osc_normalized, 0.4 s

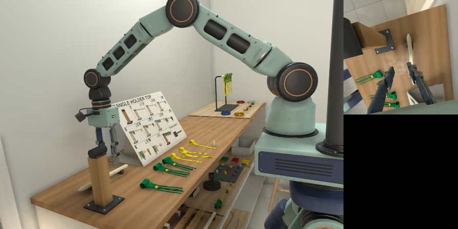R 592 178 109, -1 0 -100, 100 0 -1, 44. Base. Camera -19 772 423, 49 -85 -21, -87 -48 -8

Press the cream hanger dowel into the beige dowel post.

[0.239, 0.227, -0.128, -0.003, 0.001, -0.140, 0.36, 0.000, 0.000, 0.000]
